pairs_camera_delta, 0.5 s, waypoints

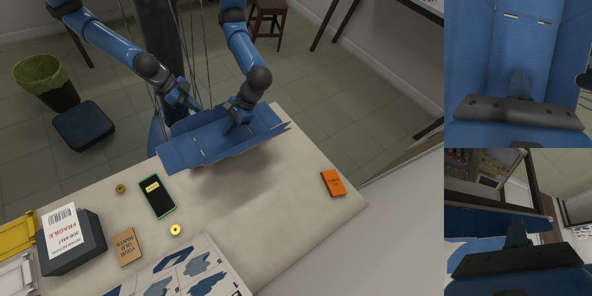R -87 -144 777, 68 51 53, 24 -83 50, 0. L 19 -65 770, -41 62 66, -49 -77 41, 0. Base. Camera 1453, 6 -50 -87

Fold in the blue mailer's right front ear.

R: position x=-64 y=+25 z=-2 rotation rx=+0.9 ry=-2.5 rz=+2.5 | L: position x=-1 y=+3 z=+10 rotation rx=+0.7 ry=-0.1 rz=+0.2 grip=+1 | base forward=+0 left=+0 turn_left=+0.0
